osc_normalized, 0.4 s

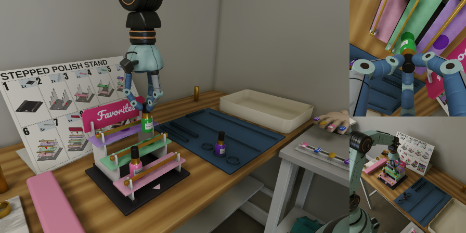R 432 159 196, -1 0 -100, 98 21 -1, 12, tips 0 -13 146, 13 8 146, -12 7 145. Base. Camera -47 385 393, 77 -50 -40, -54 -84 1

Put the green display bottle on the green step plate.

[-0.004, -0.005, -0.170, -0.005, 0.005, 0.007, 1.00, 0.000, 0.000, 0.000, 0.000, 0.000, 0.000, 0.000, 0.000, 0.000, 0.000, 0.000, 0.000]
